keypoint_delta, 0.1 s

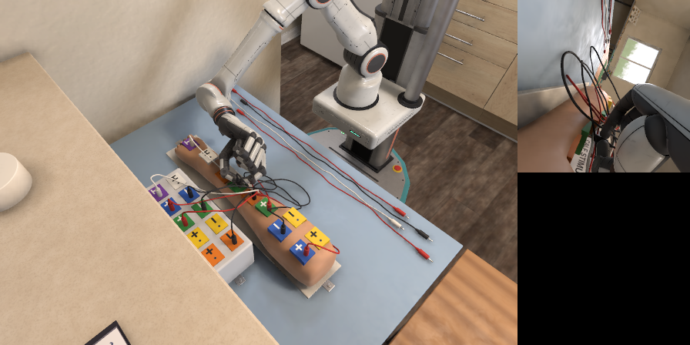R -80 751 554, -21 26 -94, 97 -6 -23, 0, tips 24 53 155, 26 78 157, 9 65 88, -14 61 79, -31 60 72. Base. Camera 860, -3 79 62, 100 3 0

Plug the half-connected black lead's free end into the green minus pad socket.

R499503500500499500500499500t502510495i502490495m500500500r500500499l501500500 B500500500
